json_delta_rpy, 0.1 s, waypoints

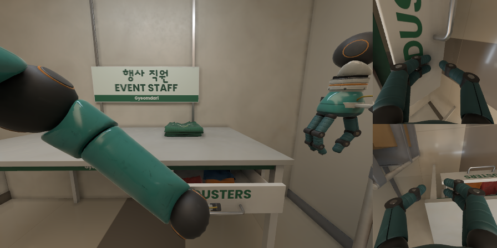R 520 -386 908, 10 0 -99, 1 100 0, 35, tips 0 -27 146, 12 25 147, -12 25 147. L 572 -7 676, 76 -1 -65, -65 0 -76, 16, tips 0 17 146, 12 -16 146, -12 -15 146. Base. Head 0 9. Camera 194 0 1021, 99 0 -15, 0 -100 0

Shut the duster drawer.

{"right": {"position": {"x": 0.8, "y": -0.1, "z": -0.5}, "thumb": {"thumb_x": 0.0, "thumb_y": 0.8, "thumb_z": -0.1}, "index": {"index_x": 0.0, "index_y": -0.3, "index_z": -0.1}, "middle": {"middle_x": 0.0, "middle_y": -0.3, "middle_z": -0.1}}, "left": {"position": {"x": 38.0, "y": 0.1, "z": 1.9}, "rotation": {"roll": 0.0, "pitch": -2.1, "yaw": 0.1}, "grip": 0.18, "thumb": {"thumb_x": 0.0, "thumb_y": -1.0, "thumb_z": -0.5}, "index": {"index_x": 0.0, "index_y": -5.6, "index_z": 1.3}, "middle": {"middle_x": 0.0, "middle_y": -7.5, "middle_z": 2.4}}, "base": {"forward": 0.5, "left": 0.0, "turn_left": 0.0}, "head": {"pan": -0.1, "tilt": 0.0}}
